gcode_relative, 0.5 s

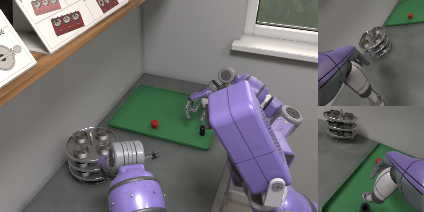R 219 -564 95, 13 33 -93, 96 -26 5, 23, tips 15 21 124, 15 73 125, 6 44 74, -10 40 66. L 506 -84 226, 0 0 -100, -51 86 -1, 65, tips 15 8 124, 15 -100 126, 6 -44 74, -10 -40 66. Base. Camera 411 592 952, -3 -82 -57, -100 4 0

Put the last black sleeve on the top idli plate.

T1 G91 G1 X-38.0 Y-14.4 Z-8.9 A3.9 B1.1 C-4.2 S23.0
T2 G91 G1 X0.0 Y0.0 Z0.0 A0.0 B0.0 C0.0 S65.2
